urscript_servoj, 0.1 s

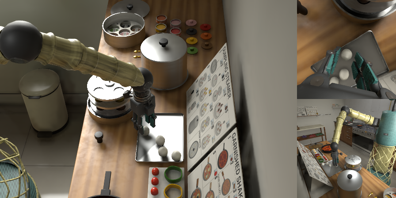R joints 117 31 21 85 -49 -45 -93, 831 -370 57, 0 1 -100, 91 42 0, 43. Torso joints 743. Camera 621 -1546 1348, 14 70 -70, 97 -24 -5
servoj([2.0474, 0.5406, 0.3727, 1.4780, -0.8590, -0.7923, -1.6301])
rq_move(156)
set_torso([0.743])

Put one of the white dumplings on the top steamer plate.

servoj([2.0271, 0.5366, 0.3709, 1.4726, -0.8621, -0.7722, -1.6305])
